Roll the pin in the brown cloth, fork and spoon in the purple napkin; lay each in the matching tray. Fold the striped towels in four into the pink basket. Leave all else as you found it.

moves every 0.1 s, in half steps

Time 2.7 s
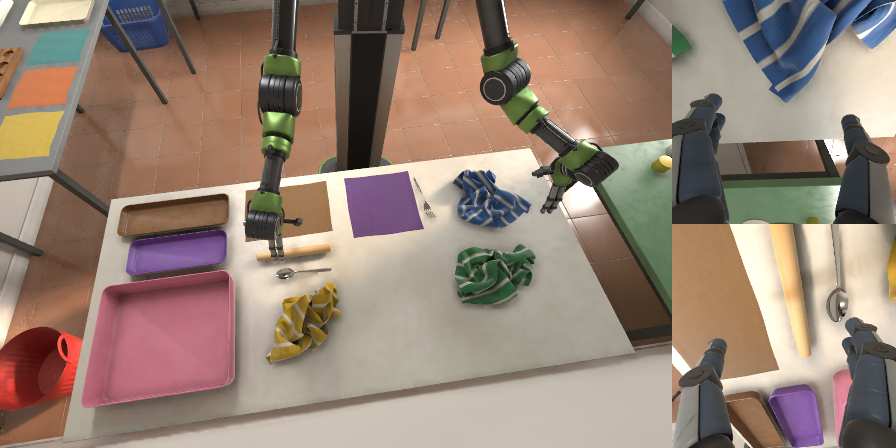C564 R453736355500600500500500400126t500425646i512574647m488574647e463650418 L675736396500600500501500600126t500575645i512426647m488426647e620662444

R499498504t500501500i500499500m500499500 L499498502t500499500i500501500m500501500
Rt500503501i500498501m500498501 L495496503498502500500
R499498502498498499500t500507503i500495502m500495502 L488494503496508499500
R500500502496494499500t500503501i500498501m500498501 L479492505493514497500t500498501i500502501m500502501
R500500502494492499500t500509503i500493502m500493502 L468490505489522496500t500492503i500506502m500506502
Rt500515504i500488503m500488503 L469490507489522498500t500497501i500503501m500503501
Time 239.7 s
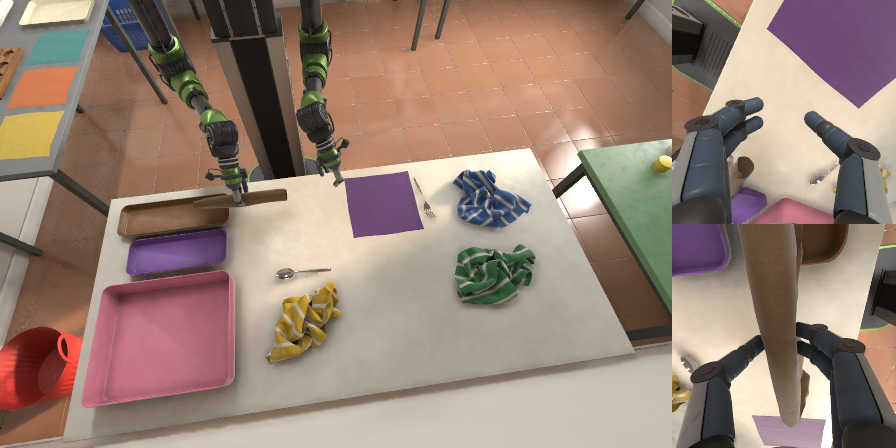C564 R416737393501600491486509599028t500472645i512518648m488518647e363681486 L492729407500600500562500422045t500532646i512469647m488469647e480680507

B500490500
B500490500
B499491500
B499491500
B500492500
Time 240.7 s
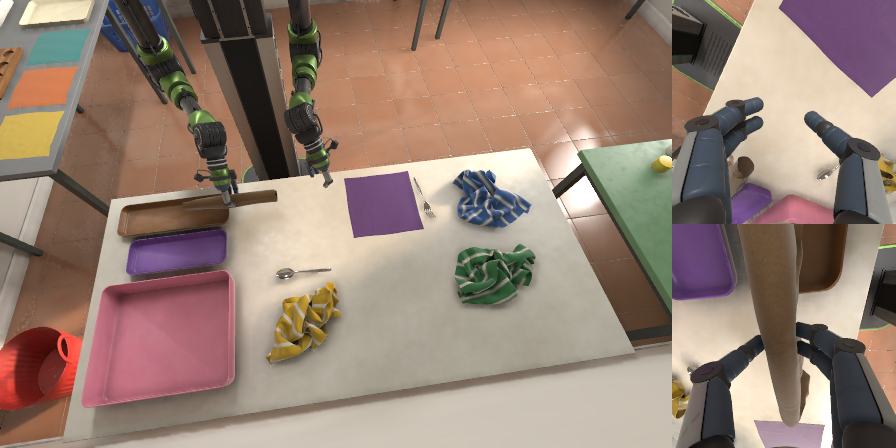C564 R408737392501600491486509599028t500472645i512518648m488518647e354681485 L484729406500600500562500422045t500532646i512469647m488469647e471680506

hold
B500498500
hold
hold
B500499500
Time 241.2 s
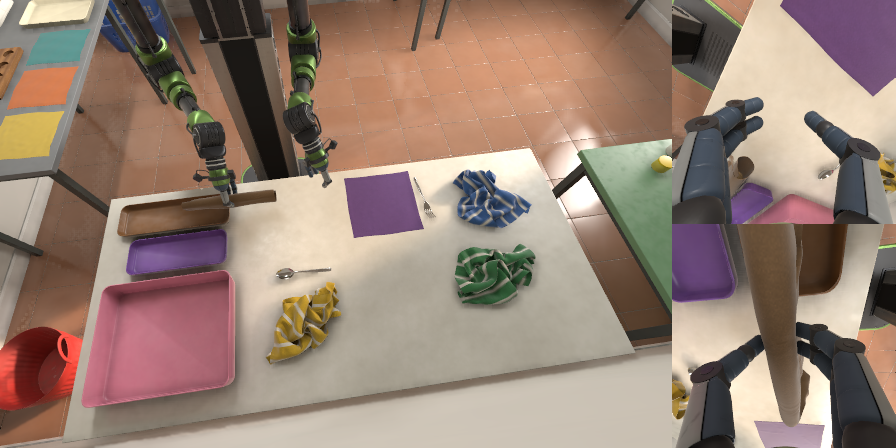C564 R407737392501600491486509599028t500472645i512518648m488518647e354681485 L483729406500600500562500422045t500532646i512469647m488469647e471680506

B500498500
B500497500
B500496500
B500494500
B500493500
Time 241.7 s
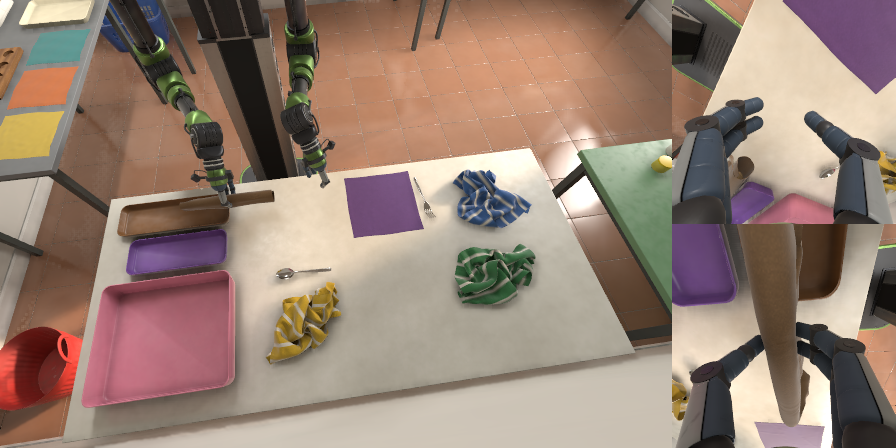C564 R405737392501600491486509599028t500472645i512518648m488518647e352681485 L481729406500600500562500422045t500532646i512469647m488469647e469680506

B500493500
B500493500
B500492500
B500491500
B500490499
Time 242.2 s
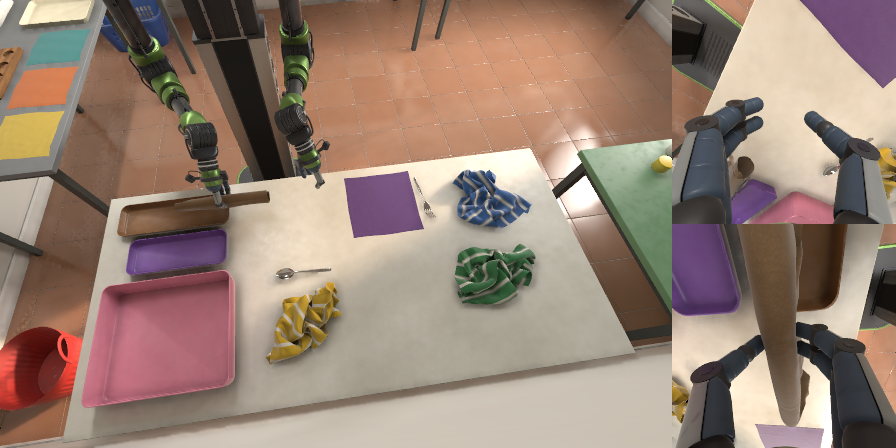C564 R400737391501600491486509599028t500472645i512518648m488518647e348681484 L477729406500600500562500422045t500532646i512469647m488469647e465680506

B500490499
B500489500
B500489500
B500489500
B500490500
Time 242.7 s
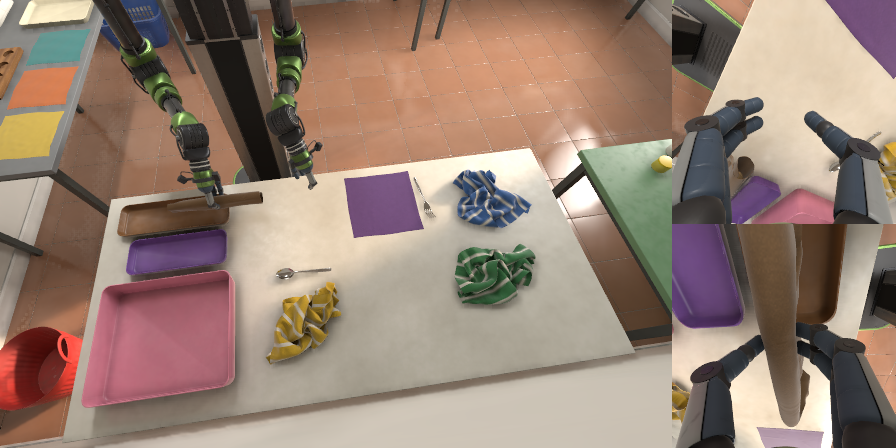C564 R395737391501600491487509599028t500472645i512518648m488518647e342681484 L471729405500600500562500422045t500532646i512469647m488469647e459680505

B500489500
B500489500
B500490500
B500490500
B500490500
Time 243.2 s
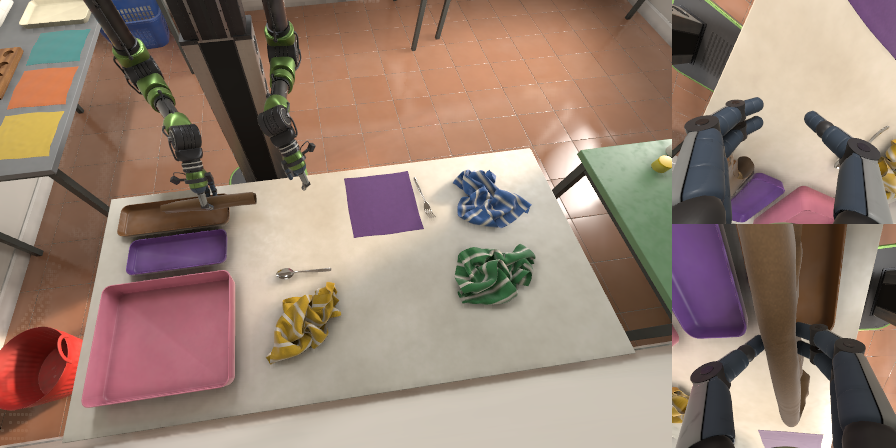C564 R389737390501600491487509599028t500472645i512518648m488518647e336681483 L466729404500600500562500422045t500532646i512469647m488469647e453680504

B500491500
B500492500
B500492500
B500493500
B500494500
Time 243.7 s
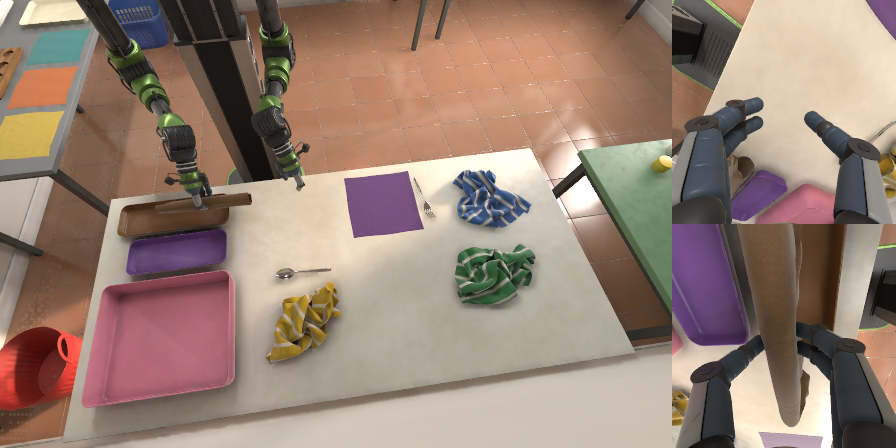C564 R384737389501600491487509599028t500472645i512518648m488518647e332681482 L461729403500600500562500422045t500532646i512469647m488469647e449680503

B500495500
B500496500
B500497500
B500498500
hold
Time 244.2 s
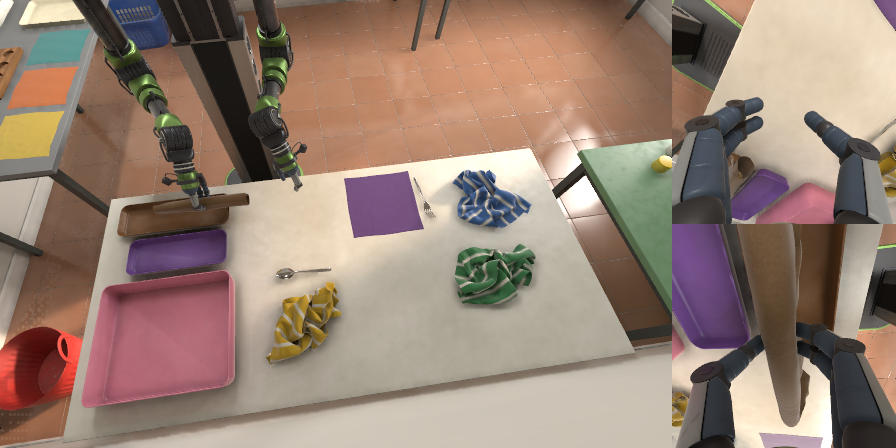C564 R383737389501600491487509599028t500472645i512518648m488518647e330681482 L459729403500600500562500422045t500532646i512469647m488469647e447680503

B500496500
B500485499
B500470499
B499458500
B499453500
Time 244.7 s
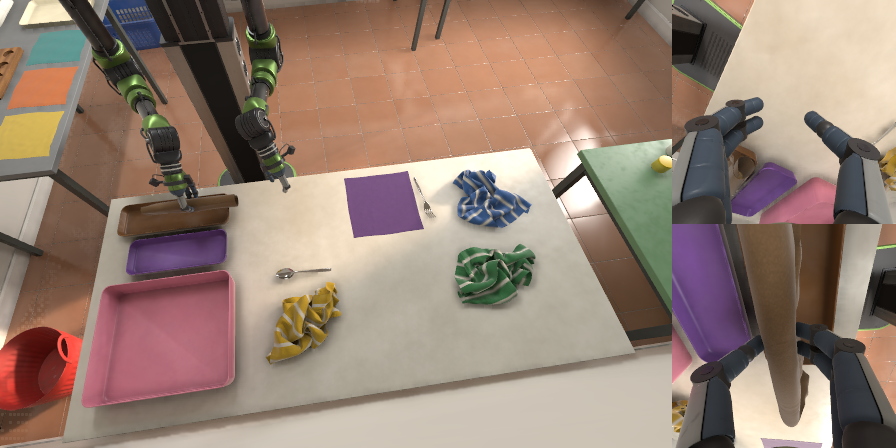C564 R370737388501600491487509599028t500472645i512518648m488518647e319681481 L446729402500600500562500422045t500532646i512469647m488469647e436680502

B500456499
R500498502 B500467499
B500484500
R516496502498500502500
hold
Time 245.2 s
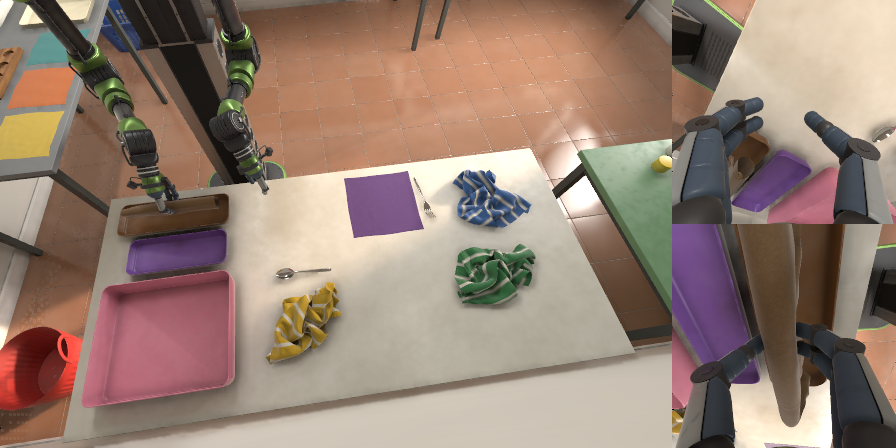C564 R357737386502600491487510599028t500472645i512518648m488518647e304681479 L433729400500600500562500422045t500532646i512469647m488469647e421680500

hold
hold
hold
hold
hold
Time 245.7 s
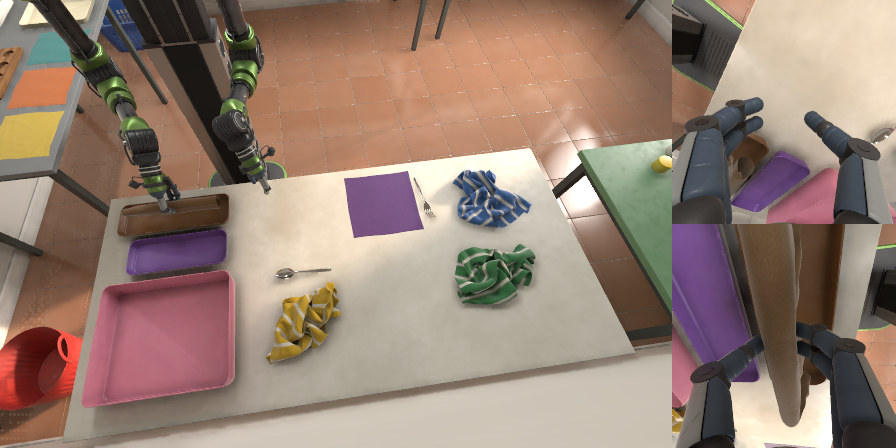C564 R357737386502600490487510599028t500472645i512518648m488518647e305681479 L433729400500600500562500422045t500532646i512469647m488469647e422680500

hold
hold
hold
hold
hold
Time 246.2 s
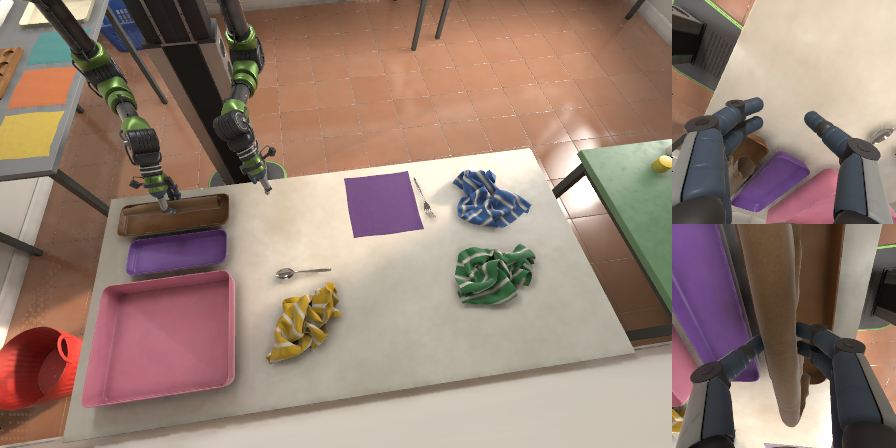C564 R358737386501600490487510599028t500472645i512518648m488518647e305681479 L434729400500600500562500422045t500532646i512469647m488469647e422680500

hold
hold
hold
hold
hold
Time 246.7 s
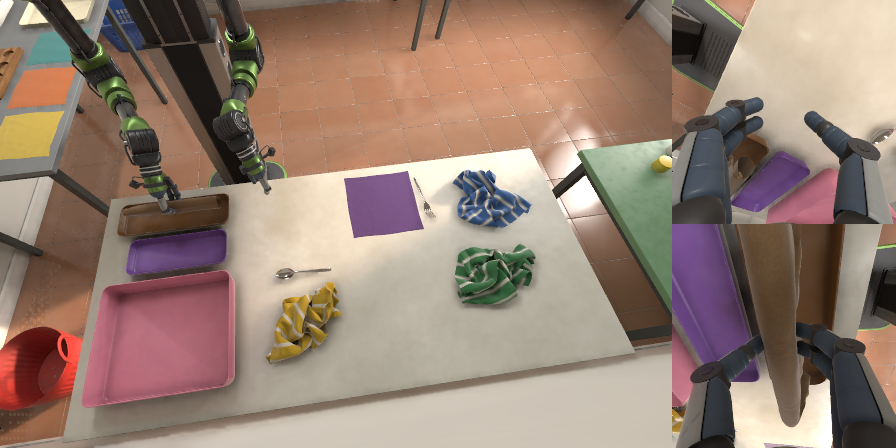C564 R358737386501600490487510599028t500472645i512518648m488518647e305681479 L434729400500600500562500422045t500532646i512469647m488469647e422680500

R496502498
R489508493
R483518488498500500500
R478526482496500500500
R478534484
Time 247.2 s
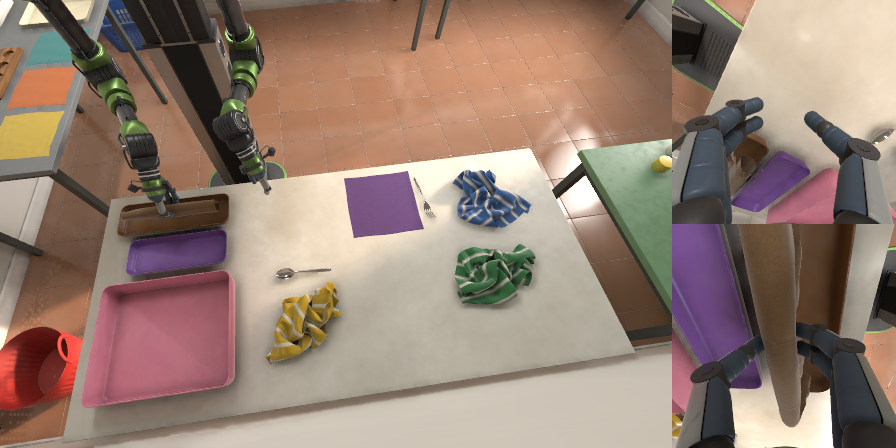C564 R355741384501599489487511599028t500472645i512518648m488518647e305681479 L434729400500600500562500422045t500532646i512469647m488469647e422680500

R480540484496500498500
R485542487496500498500
R487542491494500499500
R491536495
R496528498
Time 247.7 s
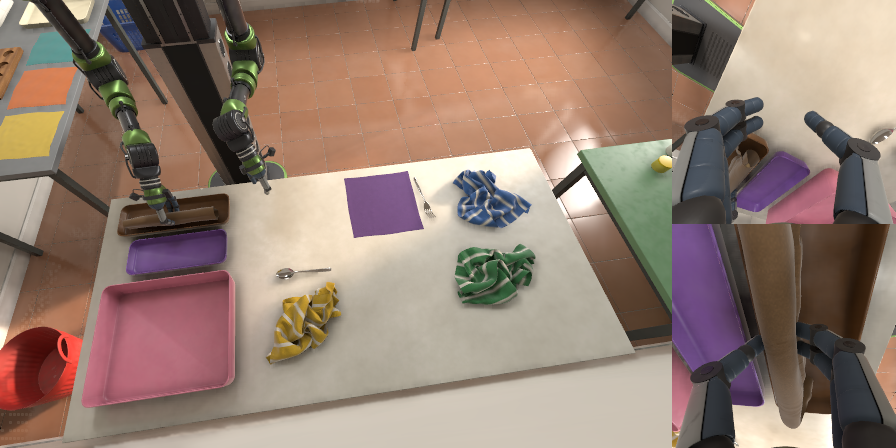C564 R352750381502599487487514598028t500472645i512518648m488518647e306681479 L434729400500600500562500422045t500532646i512469647m488469647e422680500

R498516500
hold
hold
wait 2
R500500502
R500504502
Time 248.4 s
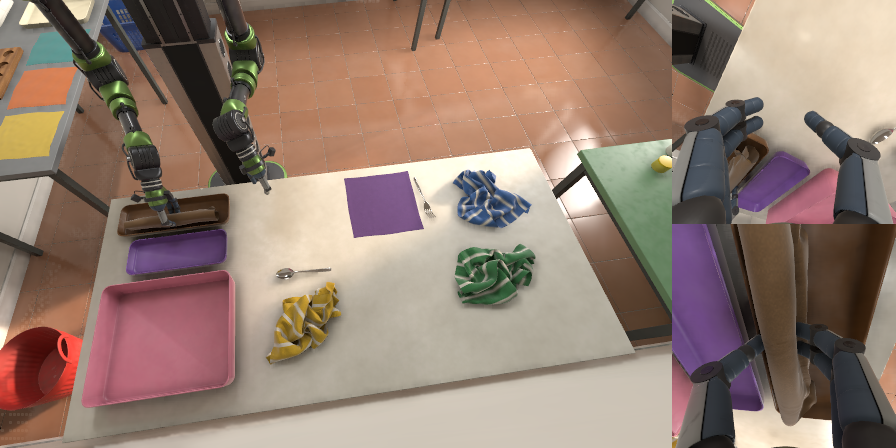C564 R352751381502599486487514598028t500472645i512518648m488518647e306681479 L434729400500600500562500422045t500532646i512469647m488469647e422680500

R500508502
R500510502
R498510504
R499510508
R497510510
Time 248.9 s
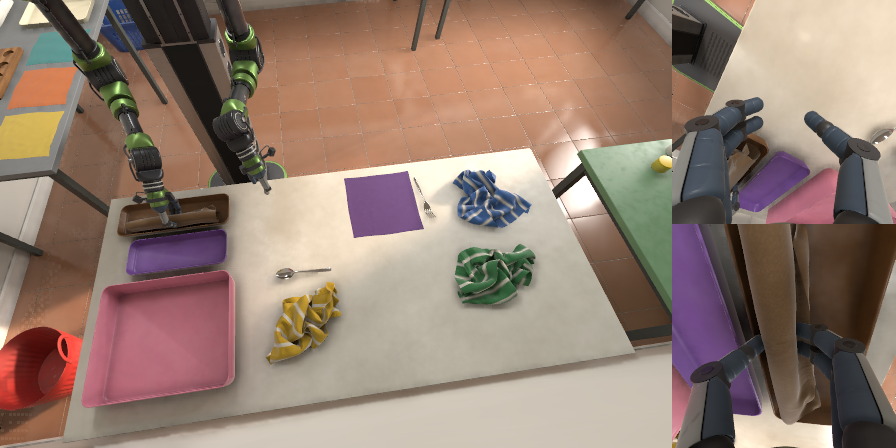C564 R352754381502599486487514598028t500472645i512518648m488518647e306681479 L434729400500600500562500422045t500532646i512469647m488469647e422680500

R497508512
R497508514
R499506514
R499506514
R497506514
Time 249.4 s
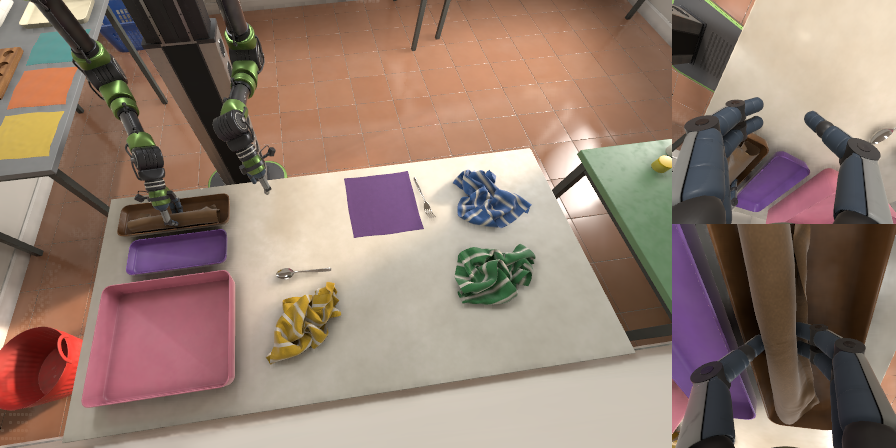C564 R352756384502599486487514598028t500472645i512518648m488518647e306681480 L434729400500600500562500422045t500532646i512469647m488469647e422680500

R497506514502500502500
R497506514
R497506514
R497506514502500500500
R497506514504500500500
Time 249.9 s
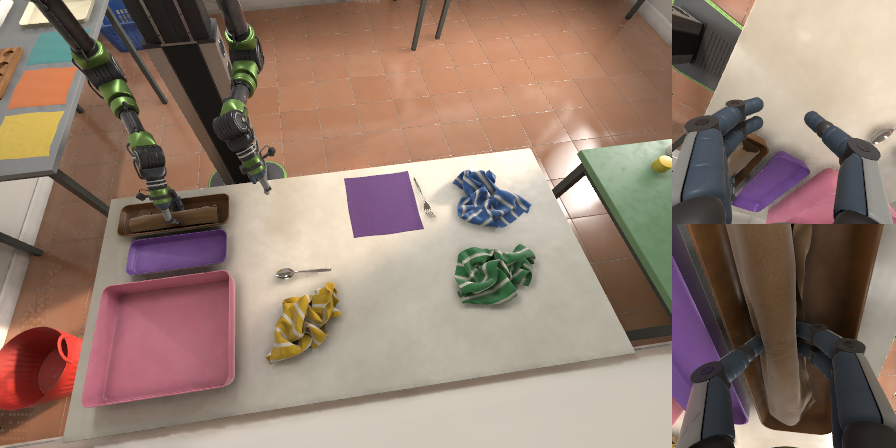C564 R351757386501599488487512598028t500472645i512518648m488518647e305680481 L434729400500600500562500422045t500532646i512469647m488469647e422680500

R497504514
R499504512
R499502508502500500500
hold
hold
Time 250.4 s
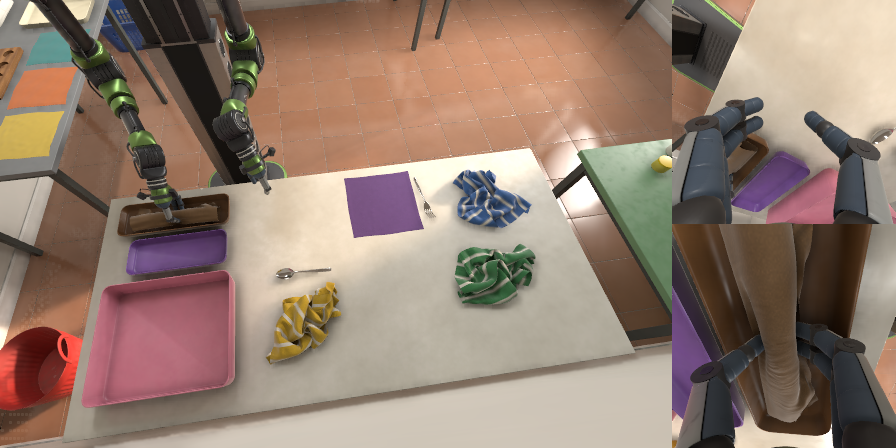C564 R351758388501599490487510599028t500472645i512518648m488518647e304680482 L434729400500600500562500422045t500532646i512469647m488469647e422680500

hold
hold
R500500502502500502500t500520494i500486494m500486494
R500500500504500502500t500511497i500496497m500496497
R500500500506498501500t500502500i500506499m500506499
R500500500506500501500t500499500i500509499m500509499
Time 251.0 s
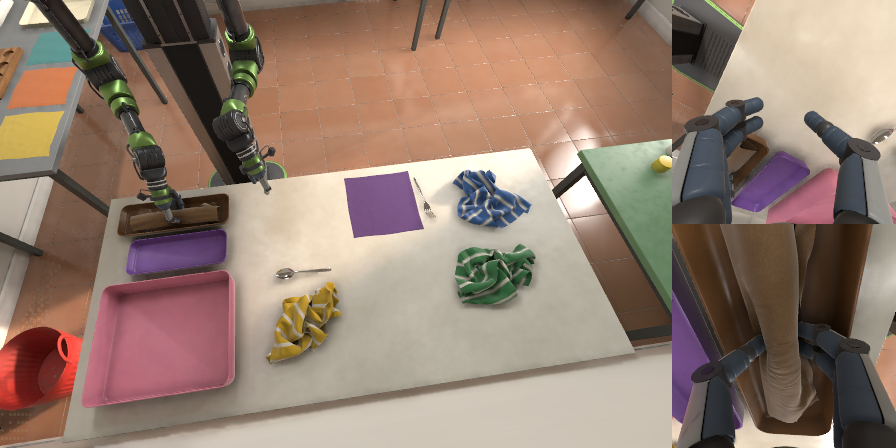C564 R351758388501600492486508599030t500474645i512521647m488521646e305680481 L434729400500600500562500422045t500532646i512469647m488469647e422680500

R500500500506500501500t500498501i500509500m500508500
R500498498506500501500t500494501i500509500m500509500
R500498498506500499500t500496500i500505500m500505500
R500498498506500499500t500495500i500504500m500504500
R500496500506500499500i500503500m500503500
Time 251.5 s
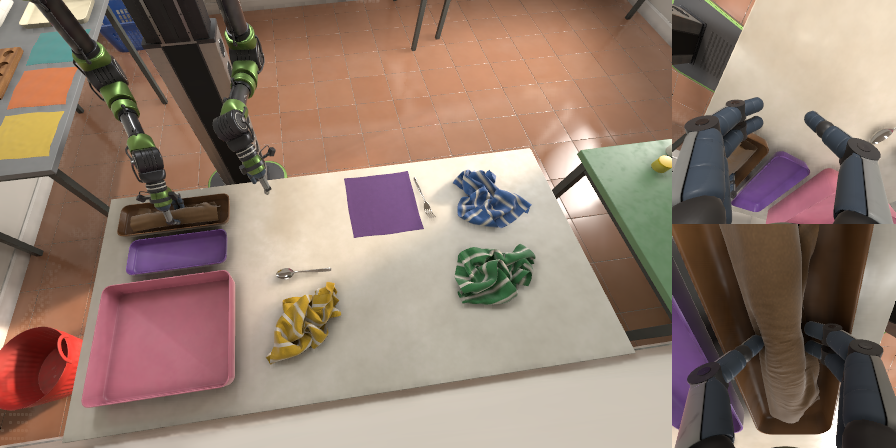C564 R351758387500600497486503599045t500468645i512531647m488530646e306681479 L434729400500600500562500422045t500532646i512469647m488469647e422680500

R500482500506500501500t500497500
R500468500
R500458500504500502500t500499500
R502456502
R504456502
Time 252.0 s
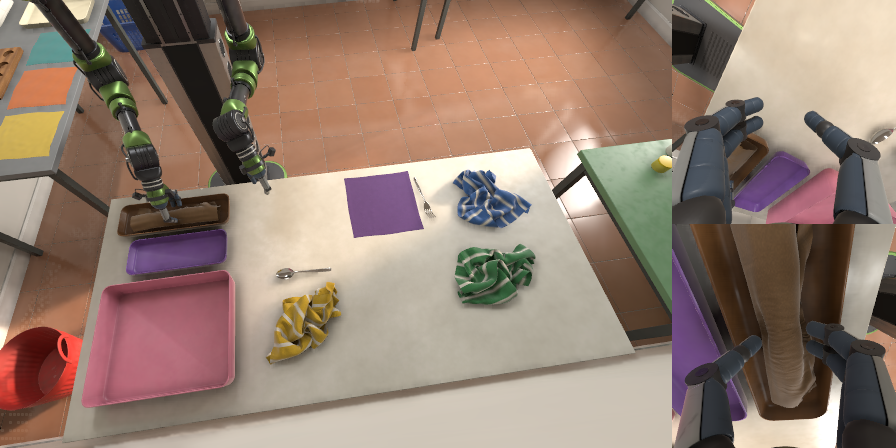C564 R351752387500600500486500599049t500466645i512532647m488532646e307681478 L434729400500600500562500422045t500532646i512469647m488469647e422680500

R506456501
R508458499
R510462499
R512468499
R510476499
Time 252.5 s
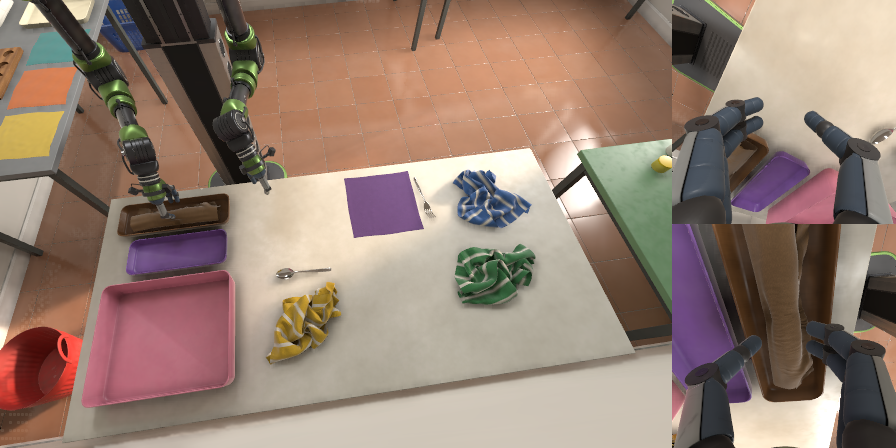C564 R353744387500600500486500599049t500466645i512532647m488532646e307681478 L434729400500600500562500422045t500532646i512469647m488469647e422680500

hold
hold
R500496502
hold
hold
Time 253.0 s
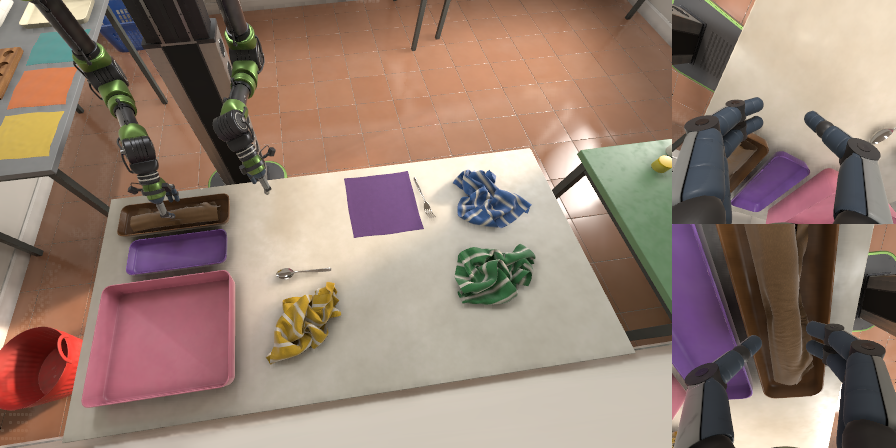C564 R354742387500600500486500599049t500466645i512532647m488532646e307681478 L434729400500600500562500422045t500532646i512469647m488469647e422680500

hold
R500496496 L508500501500494500500
R501490488t500501500i500499500 L516500502500488500500t500499500i500501500m500501500
R504480476500502500500t500504500i500497500m500497500 L530502503500478500500
R505474465t500502500i500498500m500498500 L543506504500468500500
R506470455498504498500t500504500i500497500m500497500 L553508503500462500500t500499500i500501500m500501500
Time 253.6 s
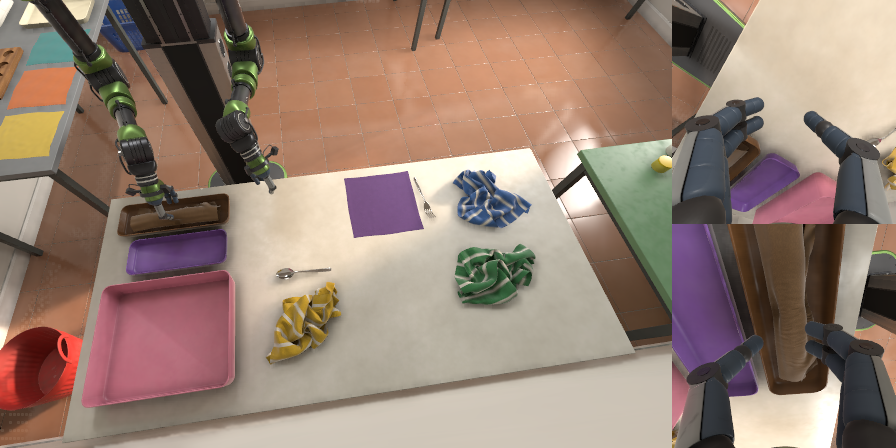C564 R354741384500600500487500599046t500468645i512531647m488531646e309681475 L437729400500600500568500427044t500531646i512470647m488470647e421680499

R505470449t500501500i500499500m500499500 L555510503500458500500
R507472445500504500500 L557510504500458498500t500495499i500503500m500503500
R508474443500504500500t500501500i500499500 L555510505500456498500t500498500i500502500m500502500
R508478439m500499500 L555512505500456498500t500496499i500503499m500503499
R508484437m500500501 L553512503500456500500t500499500i500501500m500501500
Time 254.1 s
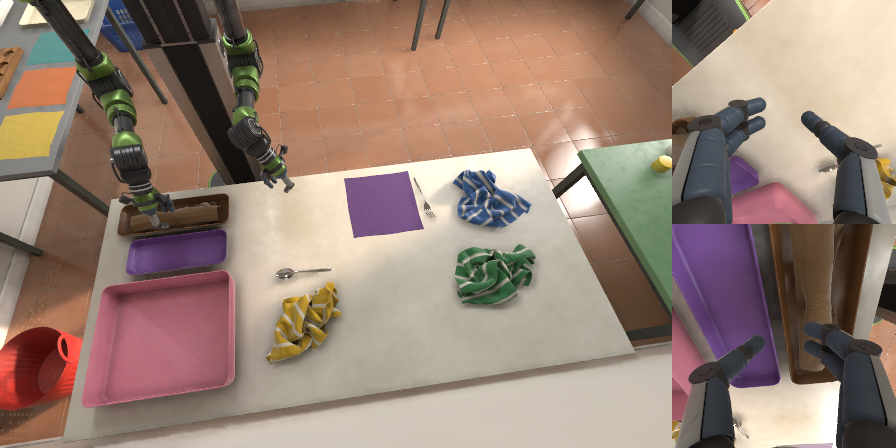C564 R356735371500600500490500599042t500470645i512529647m488530646e314682465 L450732400500600500589500454039t500528645i512472647m488472646e420681494

R507486433500502500500t500504499i500497499m500497500 L553514505500458500500t500501500
R507490429t500502500i500498500 L551514505500458500500t500500501
R507490425498504500500t500504499i500497499 L551516505500458498500i500501500m500501500
R506492421t500501500i500498500m500498500 L549518505502456498500i500501500m500500501
R508492419t500503500i500498500m500497500 L549520505500456498500t500496499i500503500m500503500
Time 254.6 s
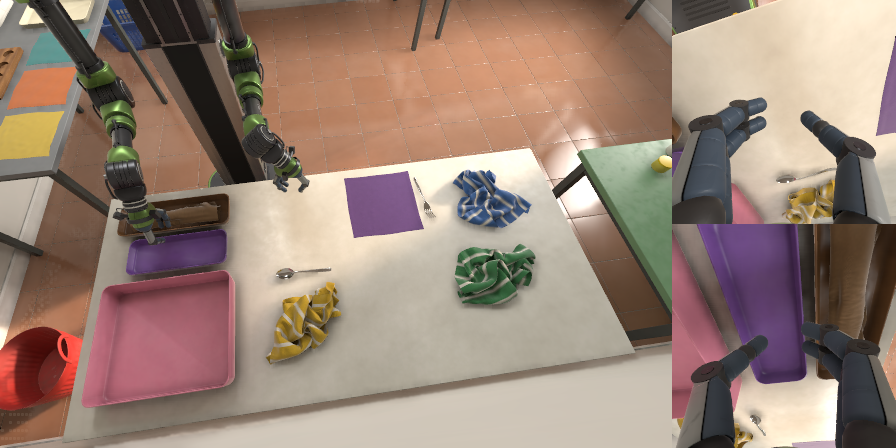C564 R357733356500600500491500600036t500474645i512526646m488527646e320680452 L461735401500600500599500484037t500527646i512473647m488473647e421681487

R508492417500502500500t500500501m500498501 L547520505500456500500t500499499i500501500m500501500
R508492415500502500500t500503500i500498500m500498500 L545522506500458500500i500501500m500502500
R506494419t500499500i500500501m500499500 L543522506500460500500t500501500
R505496431t500499500m500500499 L535518505500468500500
R503496449 L524512504500476498500
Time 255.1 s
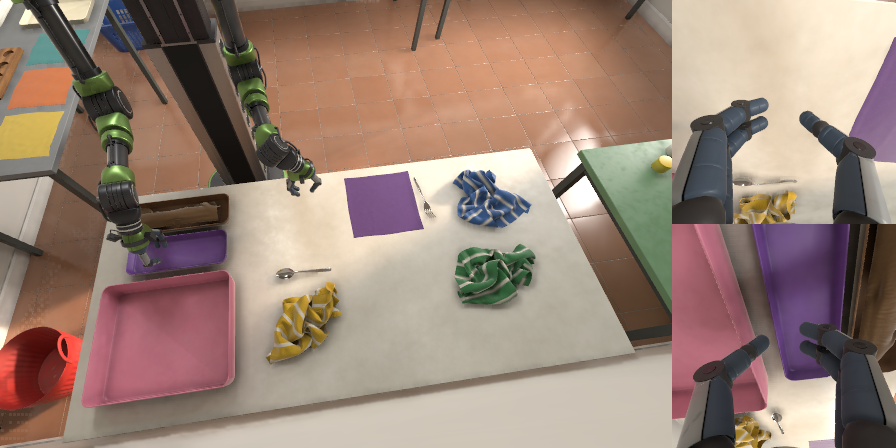C564 R359732338500600500493500600033t500474645i512525647m488525647e326675436 L471740402500600500599501514034t500526645i512475646m488475647e423682480

R501496472m500501500 L512506503
R499498488 L504502504
L500500504500498500500
hold
hold
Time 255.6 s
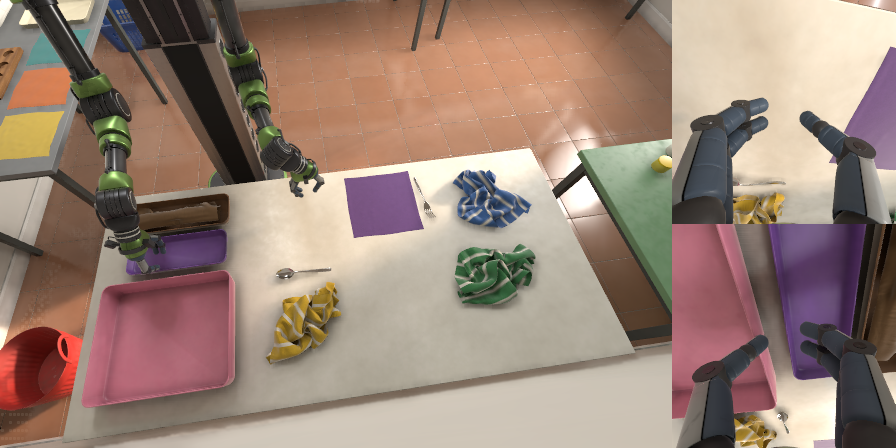C564 R359732334500600500493500600035t500474645i512526647m488526646e327674432 L472741402500600500598500520034t500526645i512475646m488475647e423682479

hold
B500502500
B501508500
L500498502 B502516500
B503524500
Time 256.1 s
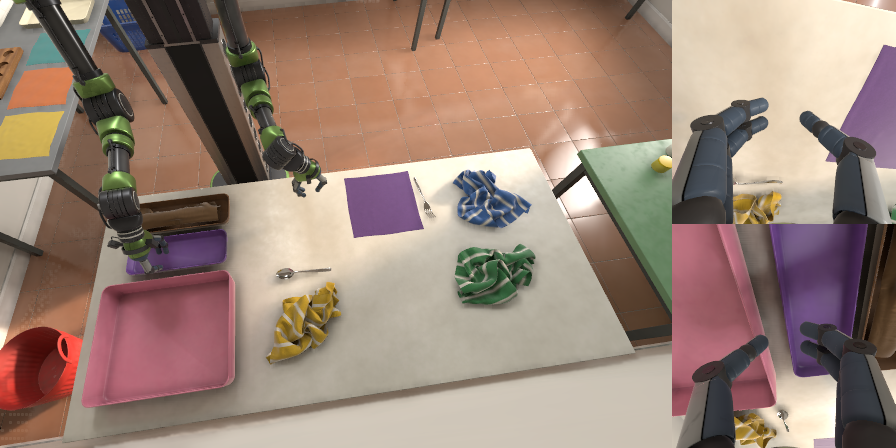C564 R363732334501600500493500600035t500474645i512526647m488526646e330674433 L476741402501600500598499520034t500526645i512475646m488475647e427682479

B504532500
B504540500
B505547500
B506552500
B507556500
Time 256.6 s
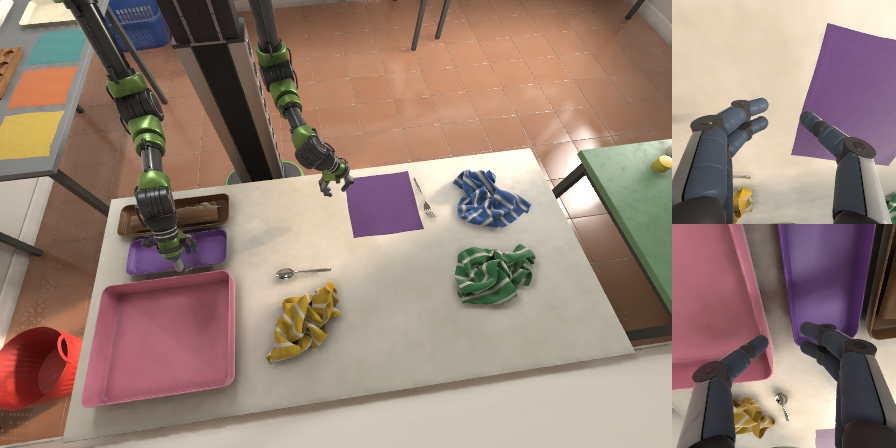C564 R385732335500600500493500600035t500474645i512526647m488526646e352673433 L498741402500600500598500520034t500526645i512475646m488475647e449682479

B507560500
B507563500
B507565500
B507566500
B507565500
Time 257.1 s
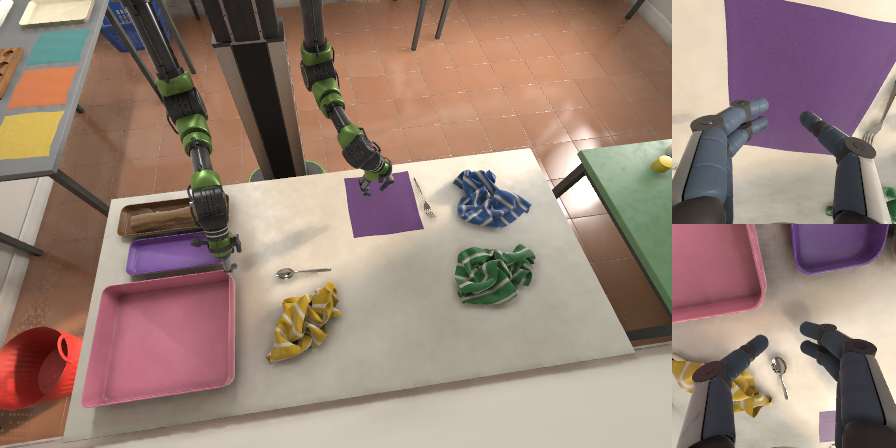C564 R423732335500600500493500600035t500474645i512526647m488526646e387674434 L536741403500600500598500520034t500526645i512475646m488475647e484682480

B507563500
R498498502 B507561500
B507558500
B506553500
B506547500
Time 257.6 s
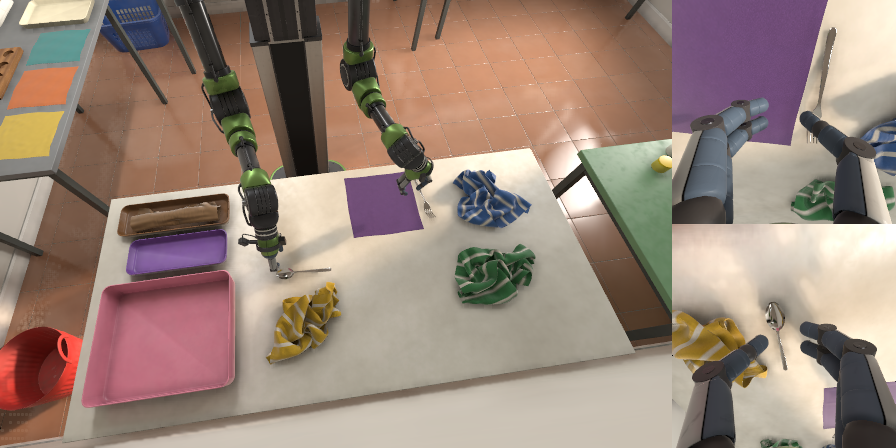C564 R455732336500600500493500600035t500474645i512526647m488526646e419674434 L568742403500600500598500520034t500526645i512475646m488475647e516682480

B505540500
B504533500
B503526500
B502518500
B501509500
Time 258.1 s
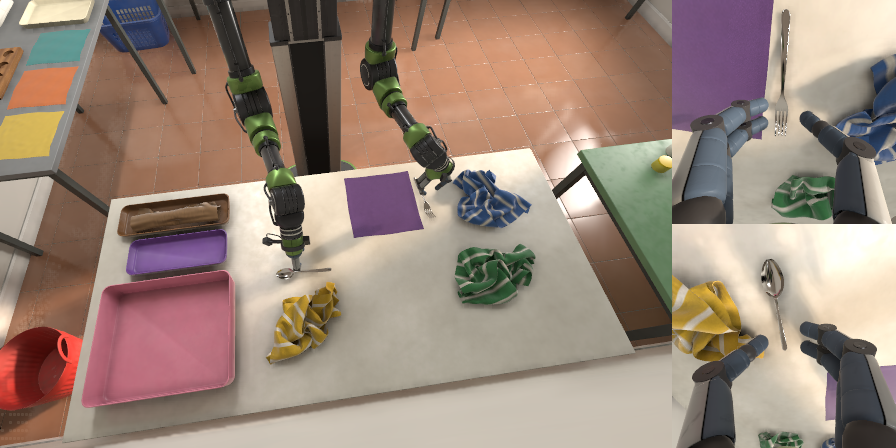C564 R470732336500600500493500600035t500474645i512526647m488526646e436674434 L583741403500600500598500520034t500526645i512475646m488475647e533682481

hold
hold
hold
hold
hold
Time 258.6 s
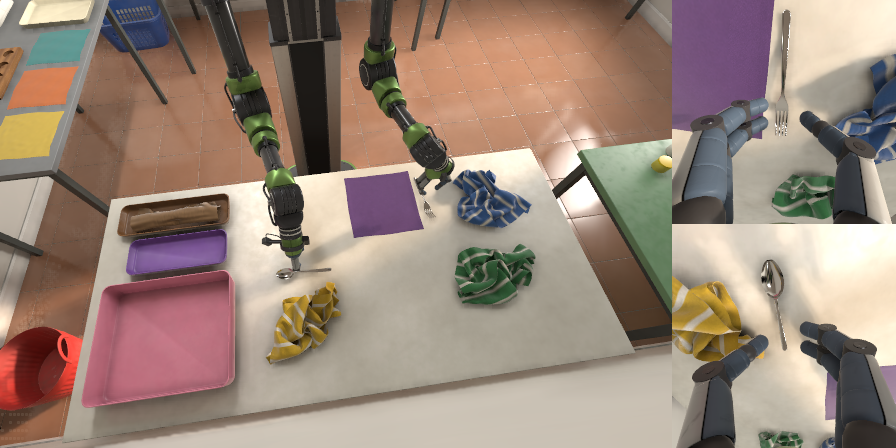C564 R469732336500600500493500600035t500474645i512526647m488526646e436674434 L582741403500600500598500520034t500526645i512475646m488475647e533682481

hold
hold
R500510500i500499499 L497504506m500501500
R500522496500498500500t500504499i500496499m500497499 L493512513500498500500t500497499i500503499m500504499
R501542490500496500500t500503500i500497500m500497500 L492526519500496500500t500497500i500503500m500503500
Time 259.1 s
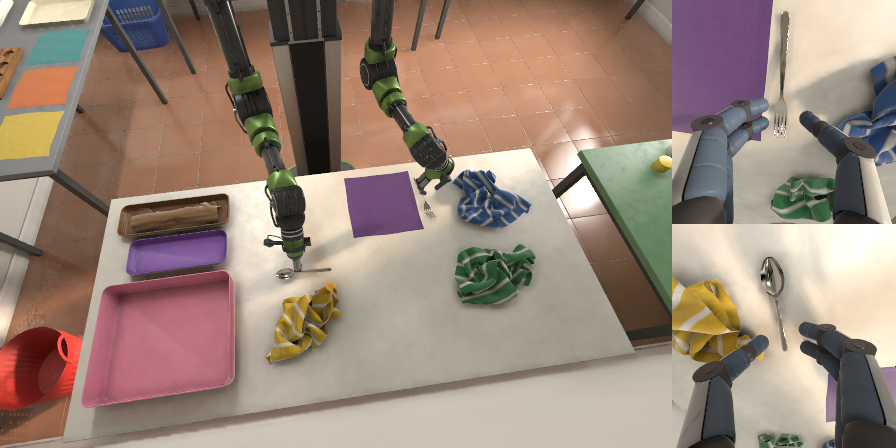C564 R470734335500600500492500600032t500475645i512524646m488525646e437673434 L582743404500600500598500520032t500525645i512476646m488477647e533682481

R505558485500494500500t500504499i500497499m500497499 L490538523500494500500m500503499
R505572487500494500500t500510497i500492498m500492498 L492546523t500493498i500505499m500506498
R505578491500494500500t500501500i500499500m500500501 L492550521500496500500t500500501i500500501m500501500
R504578496t500504499i500496499m500497499 L494550517t500497499i500503499m500503499
R502574498498496498500t500497502i500501501m500501501 L495548513t500501501i500501500m500499501
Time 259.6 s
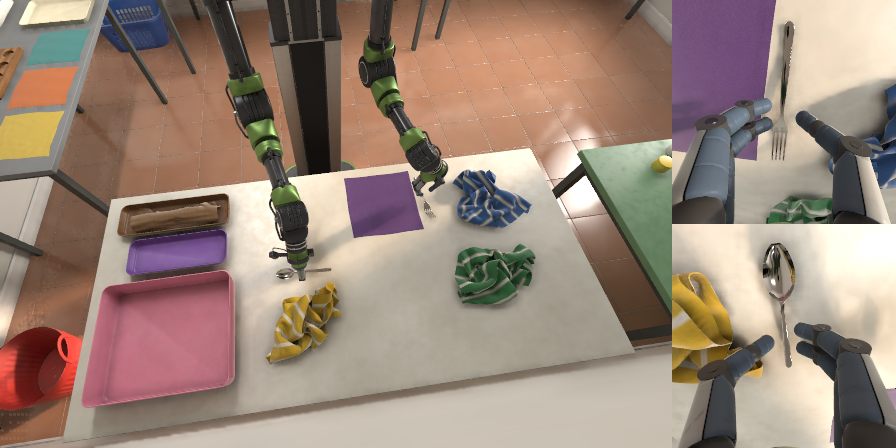C564 R471750333500600501488499599022t500481644i512519646m488520646e438671428 L581753408500600500597500523025t500521645i512479646m488481646e532682483

R500562500498496498500t500502500i500498500m500498500 L497540508t500496499i500504499m500502500
R500546502t500507498i500494499m500494499 L499530506t500500501i500500501m500499501
R498526502500498500500t500501500i500500501m500500501 Lt500497500i500502500m500502500
Rt500496502i500502501 Lt500502501i500499501m500499501
Rt500494502i500504501
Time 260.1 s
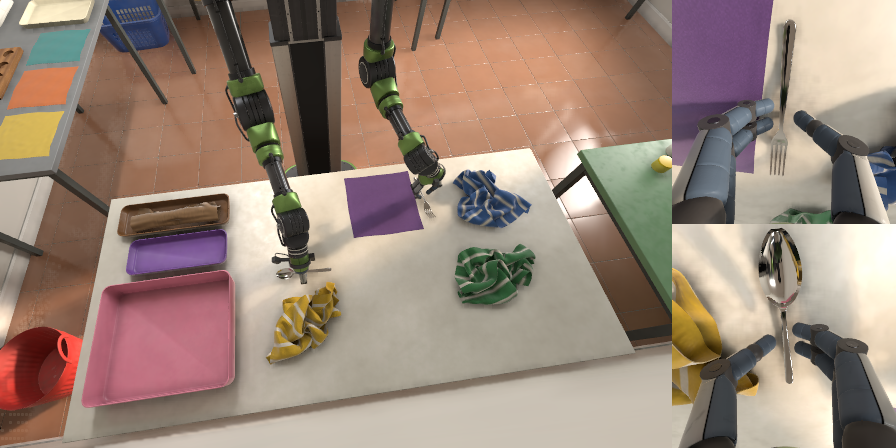C564 R471757333500600500486500599018t500482644i512518646m488519646e440668425 L581758409500600500597500523021t500519645i512481646m488481646e532682483

hold
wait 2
R500500502 L498500500
R500502502t500501500m500499500 L498502502t500499500
R498504500 L498504502
R496506500 L496506504
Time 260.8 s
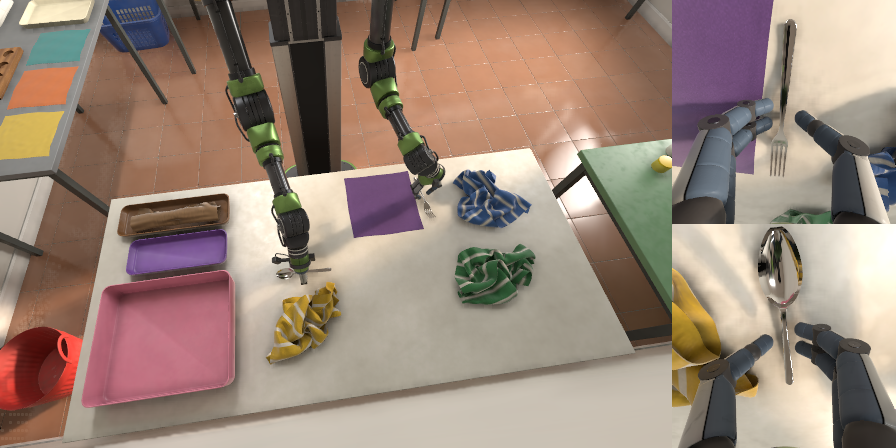C564 R471758333500600500486500599023t500479645i512520646m488519647e440668425 L580758409500600500597500523024t500521645i512480647m488480647e532682483

R496506502 L496506504
R496506502 L496506504t500499500i500501500m500501500
R498504502498500500500i500499500 L496504504
L498504504
R498502502 L498502504
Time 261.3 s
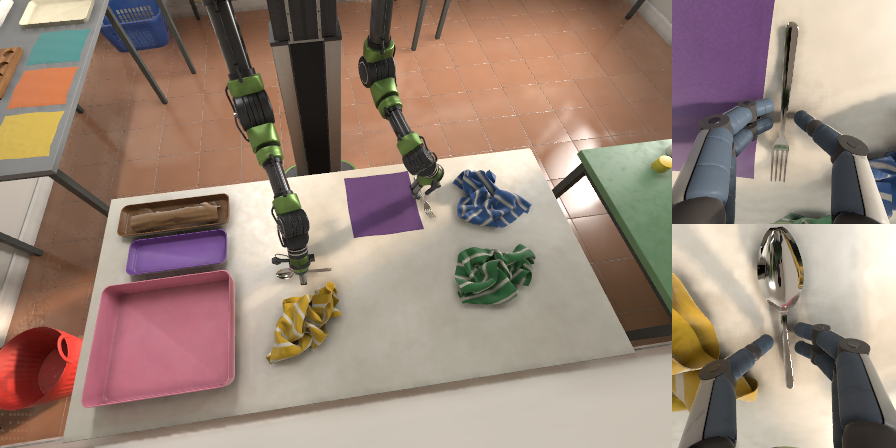C564 R470759333500600500486500599022t500480645i512519646m488519647e440668424 L580760410500600500597500523022t500520645i512481647m488481647e532682483

hold
hold
hold
Rt500504500i500496500m500496500 Lt500496500i500504500m500505500
Rm500495500 Lt500495500i500505500m500506500
Rt500505500i500495500m500495500 Lt500495500i500505500
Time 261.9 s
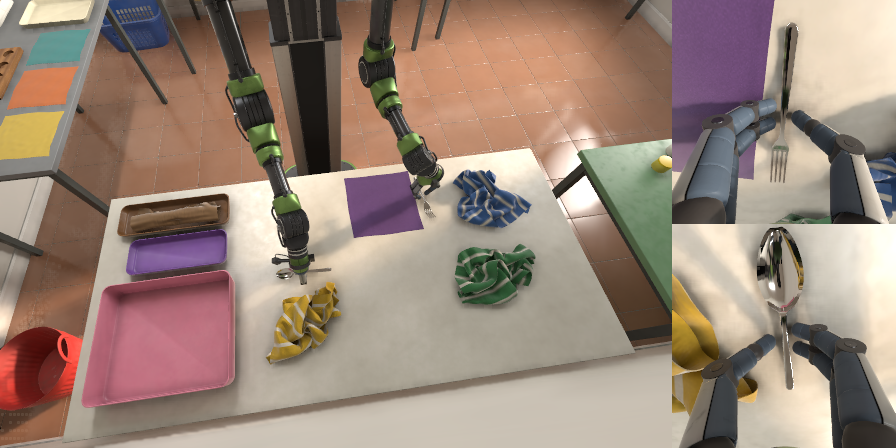C564 R470760333500600500486500599016t500483645i512516646m488516647e440668424 L580760410500600500597500523015t500516645i512484647m488485647e532682484

Rt500505500i500495500m500495500 Lt500495500i500505500m500506500
Rt500505500i500495500m500495500 Lt500495500i500505500m500506500
Rt500505500i500495500m500495500 Lt500495500i500505500m500506500
Rt500505500i500495500m500495500 Lt500495500i500506500m500506500
Rt500505500i500495500m500494500 Lt500501500i500506500m500501499
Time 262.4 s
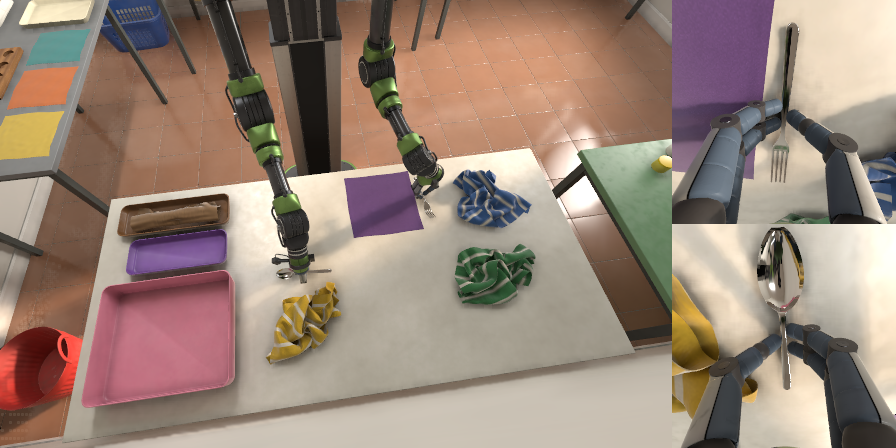C564 R470760333500600500486500599004t500489646i512510647m488510647e440668424 L580760410500600500597500523004t500511646i512490647m488490648e532682484

Rt500499500i500495500m500500499 Lt500497499i500503499m500504498
Rt500503498i500498499m500496498 Lt500492496i500505497m500508496
Rt500508496i500495497m500493496 Lt500486494i500507496m500510496
Rt500514494i500493496m500490496 Lt500486494i500508496m500510496
Ri500492496m500490496 Lt500487494i500508496m500511496
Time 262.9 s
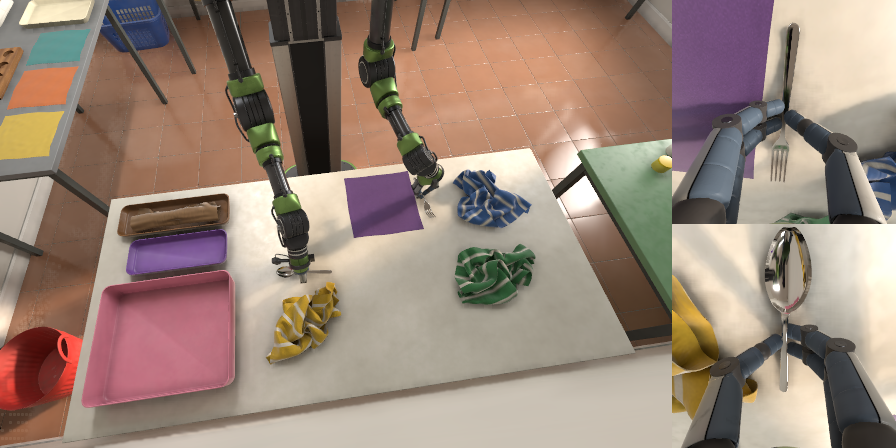C564 R470760333500600500486500599001t500490645i512508646m488509646e440668424 L580760410500600500597500523000t500509645i512492646m488491647e532682484

Rm500490496 Lt500492496i500506497m500509496
Ri500494497 Lt500499500i500501500m500505498
Rt500504498i500496498m500495498 Li500501500
Rt500502499i500497499m500497499 Lt500499500m500505498
Rt500499500i500500501m500499500 Lt500497499i500502499m500506497
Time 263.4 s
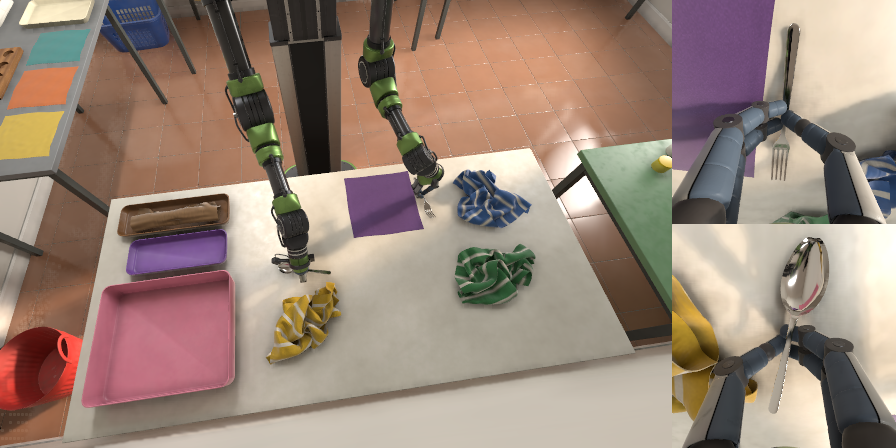C564 R470760333500600500486500599000t500496642i512505645m488504645e440668424 L580759410500600500597500523000t500505643i512494645m488492646e532682484

Li500503499m500507497
Rt500500501 Lt500496498
Lt500495498i500504498m500507497
Rt500501500i500499499 Lt500494498m500508497
Rt500502499i500498499 L500500502t500493497i500505498m500509496
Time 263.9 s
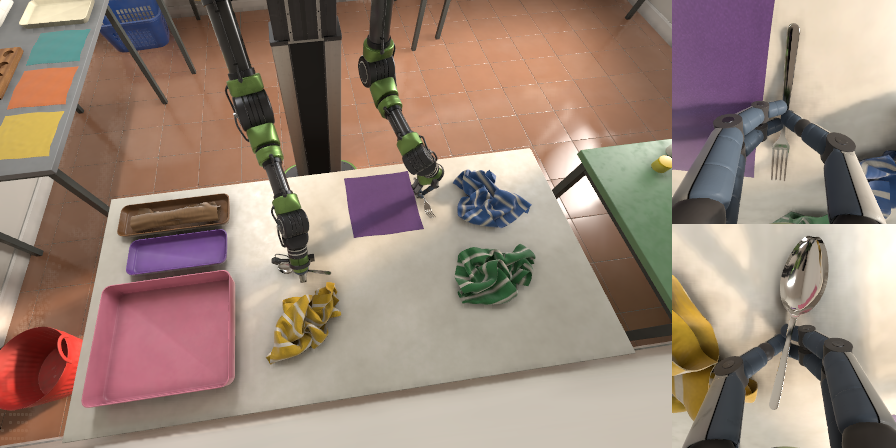C564 R470760333500600500486500599000t500495644i512505645m488505645e440668424 L580759410500600500597500523000t500505643i512494645m488493646e532682484

hold
Rm500498500
hold
Rt500501500 L500498502
Rm500498499
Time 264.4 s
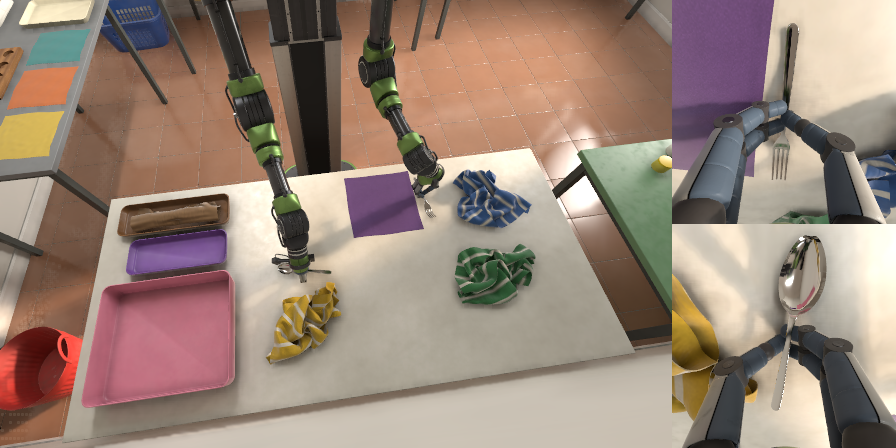C564 R470760333500600500486500599000t500495643i512505645m488504646e440668424 L580759410500600500597500523000t500505643i512494645m488495645e532682484

hold
hold
Rt500502499 L498500502i500506498
L498502502t500494497i500504498m500505498
R500498502 L498506502t500499500i500501500m500501500
Rt500501500i500499500 Lt500505502i500496501m500495501
